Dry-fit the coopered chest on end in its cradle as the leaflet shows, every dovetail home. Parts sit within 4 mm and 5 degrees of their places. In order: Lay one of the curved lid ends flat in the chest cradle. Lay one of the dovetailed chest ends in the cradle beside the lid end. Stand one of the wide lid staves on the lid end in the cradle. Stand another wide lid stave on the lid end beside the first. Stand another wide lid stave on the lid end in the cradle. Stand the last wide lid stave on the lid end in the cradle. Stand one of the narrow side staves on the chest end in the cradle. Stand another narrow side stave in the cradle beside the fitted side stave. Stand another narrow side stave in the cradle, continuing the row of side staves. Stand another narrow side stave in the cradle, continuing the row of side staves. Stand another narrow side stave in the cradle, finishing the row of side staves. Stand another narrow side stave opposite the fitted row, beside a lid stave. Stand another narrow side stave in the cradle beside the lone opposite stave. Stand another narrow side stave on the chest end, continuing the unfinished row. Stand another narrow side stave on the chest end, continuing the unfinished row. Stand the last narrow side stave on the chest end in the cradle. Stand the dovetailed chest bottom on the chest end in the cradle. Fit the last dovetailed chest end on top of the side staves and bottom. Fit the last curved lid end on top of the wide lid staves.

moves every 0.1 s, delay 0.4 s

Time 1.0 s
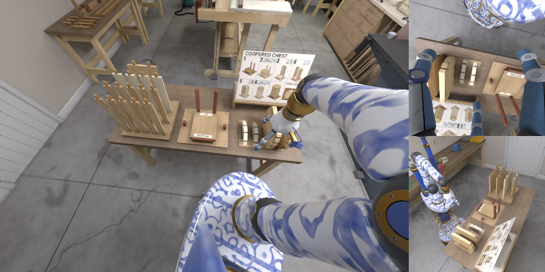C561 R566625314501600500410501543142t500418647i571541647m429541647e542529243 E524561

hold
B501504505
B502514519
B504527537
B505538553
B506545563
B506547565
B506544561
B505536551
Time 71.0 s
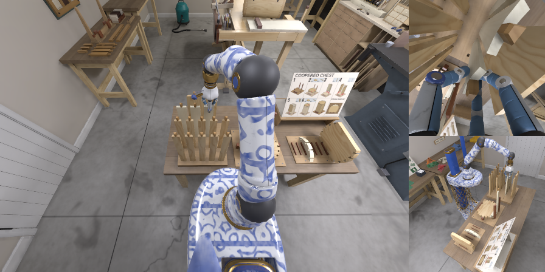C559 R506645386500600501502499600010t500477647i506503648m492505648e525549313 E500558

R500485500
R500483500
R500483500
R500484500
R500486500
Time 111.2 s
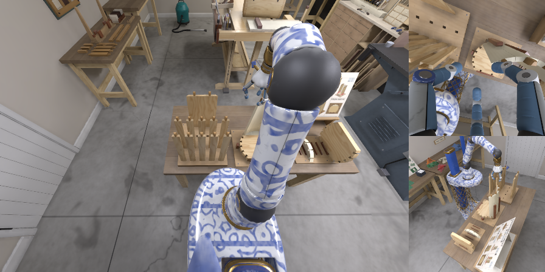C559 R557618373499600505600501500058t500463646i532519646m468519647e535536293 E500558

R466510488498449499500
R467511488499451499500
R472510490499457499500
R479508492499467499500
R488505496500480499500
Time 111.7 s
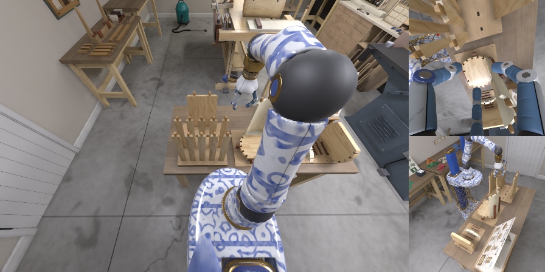C559 R537622366499600501550499586058t500463646i532519646m468519647e533534287 E500558

R495502498500492500500
hold
hold
R501500500500500500500
hold
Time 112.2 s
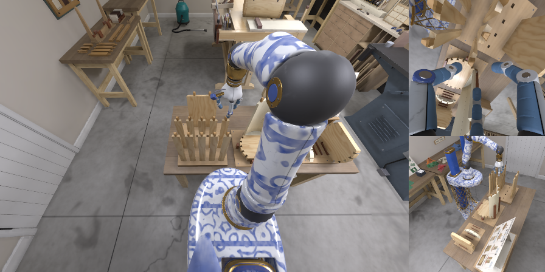C559 R527625363501600500502500600058t500463646i532519646m468519647e532534286 E500558

hold
R500511500t500505500i496498500m504497500
R500524500
R501533500i496498500m504497500
R501535500t500505500i496498500m505498500
R501533499i496498500m505498500
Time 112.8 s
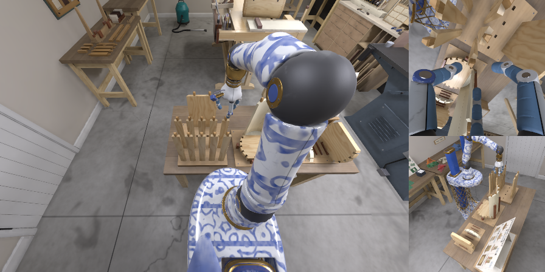C559 R527627363500600500501500600057t500464646i532518646m469518647e532534287 E500558

R501527499t500504500i496498500m505498500
R500515500t500504500i496498500m504497500
R500505500t500504500i496498500m504497500
Rt500504500i496498500m504497500
Rt500504500i496497500m504497500
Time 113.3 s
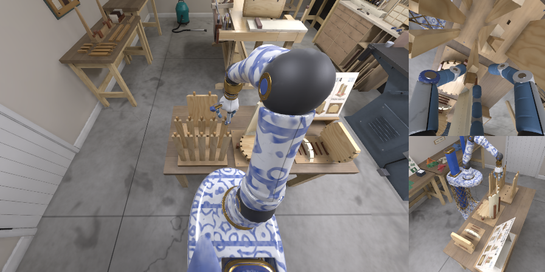C559 R527644362500600500501500600042t500471646i526515646m476514647e531537294 E500558

Rt500504500i496497500m505498500
Rt500504500i496497500m505498500
Rt500504500i496498500m505498500
Rt500504500i496498500m505497500
Rt500502500i496498500m505497500
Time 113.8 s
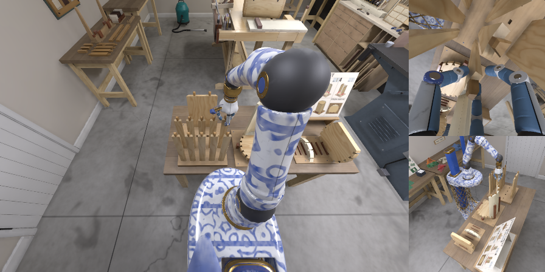C559 R527645363500600500501500600029t500477646i520512646m481510647e531537294 E500558

Rt500499500i496498500m505497500
Ri496498500m505496499
Ri496497500m505496499
Ri496497500m505496499
Ri496497500m505497500
